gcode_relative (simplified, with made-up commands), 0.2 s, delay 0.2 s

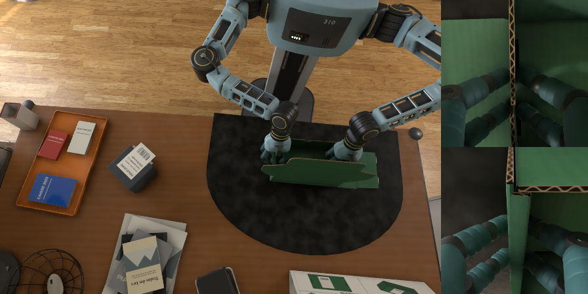R 535 -33 41, 31 5 -95, -16 99 0, 3, tips 19 -8 130, 19 10 130, -19 10 130, -19 -9 130. L 499 195 24, 27 3 -96, 10 -99 0, 4, tips 19 9 130, 19 -11 130, -19 -11 127, -19 9 127. Base. Camera 859 -129 980, -33 -10 -94, -24 97 -2

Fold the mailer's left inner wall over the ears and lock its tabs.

T1 G91 G1 X0.0 Y0.0 Z0.0 A0.0 B0.0 C0.0 S0.0
T2 G91 G1 X0.0 Y0.0 Z0.0 A0.0 B0.0 C0.0 S41.3
T2 M100 (middle) 0.0 -1.1 0.3
T2 M100 (ring) 0.0 0.9 0.2
